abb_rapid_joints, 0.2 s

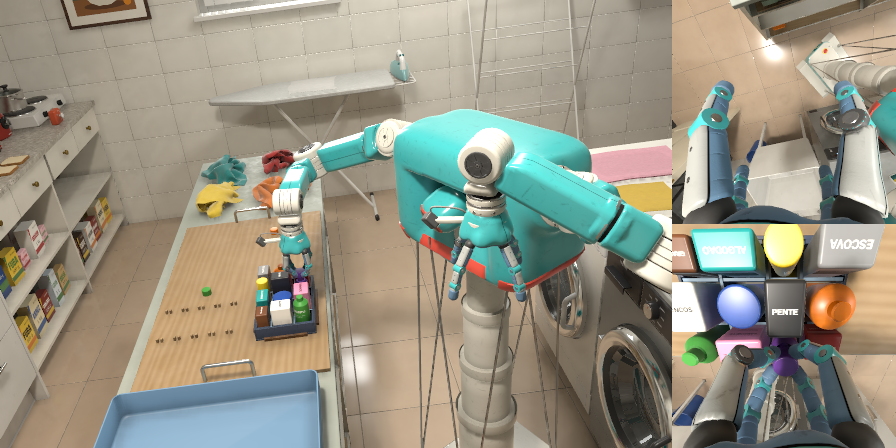R joints 27 67 -34 123 -110 95 37, 351 -348 120, 1 -1 -100, -97 -25 -1, 20, tips 0 -14 122, 16 0 122, 0 19 123, -16 0 122. L joints 77 81 -35 120 -62 115 -25, 327 321 422, 0 0 -100, 0 -100 0, 126, tips 0 73 123, 73 0 123, 0 -73 123, -73 0 123. Torso joints 562. Base. Camera 935 913 996, -44 -76 -47, -83 55 -12
T_ROB_R: MoveAbsJ [26.9,67.3,-33.6,123.5,-110.2,95.0,37.2], vmax, fine, tool0;
T_ROB_R: g_MoveTo 19.6;
T_ROB_R: Set_thumb [0.0,-14.1,122.1];
T_ROB_R: Set_index [16.2,0.0,122.2];
T_ROB_R: Set_middle [0.0,18.9,122.9];
T_ROB_R: Set_ring [-16.4,0.0,121.9];
T_ROB_L: MoveAbsJ [76.6,80.9,-34.6,119.6,-61.8,114.7,-25.1], vmax, fine, tool0;
T_ROB_L: g_MoveTo 126.1;
T_ROB_L: Set_thumb [0.0,72.7,123.1];
T_ROB_L: Set_index [72.8,0.0,123.1];
T_ROB_L: Set_middle [0.0,-72.8,123.1];
T_ROB_L: Set_ring [-72.8,0.0,123.1];
Set_torso [562.0];
Set_base [0.0,0.0,0.0];

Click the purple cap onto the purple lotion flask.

T_ROB_R: MoveAbsJ [26.6,66.9,-34.1,123.0,-110.9,94.5,36.9], vmax, fine, tool0;
T_ROB_R: g_MoveTo 4.9;
T_ROB_R: Set_thumb [0.0,11.0,105.1];
T_ROB_R: Set_index [-20.8,4.0,91.2];
T_ROB_R: Set_middle [0.0,-22.0,87.9];
T_ROB_R: Set_ring [19.6,4.0,91.9];
Set_base [0.1,0.0,0.0];
